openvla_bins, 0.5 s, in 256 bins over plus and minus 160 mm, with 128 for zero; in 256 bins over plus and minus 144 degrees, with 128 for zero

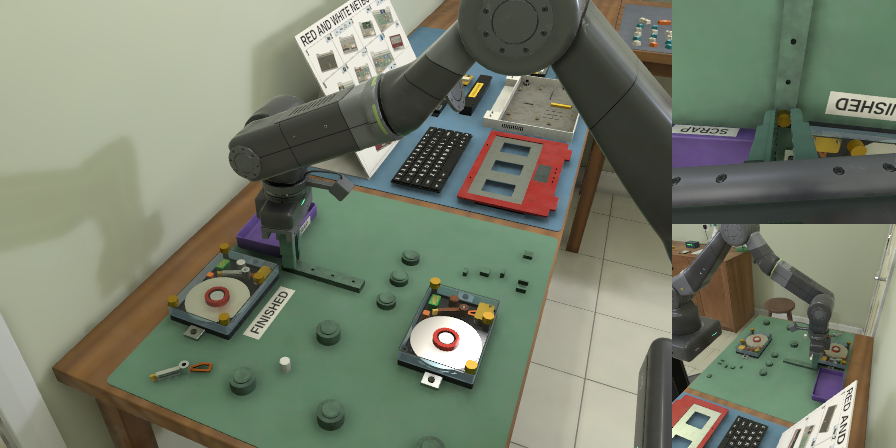R -70 51 932, 2 81 59, -23 58 -78, 13. Base. Camera 616, -2 -81 -59

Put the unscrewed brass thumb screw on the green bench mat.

128 128 128 128 128 128 65 128 128 128
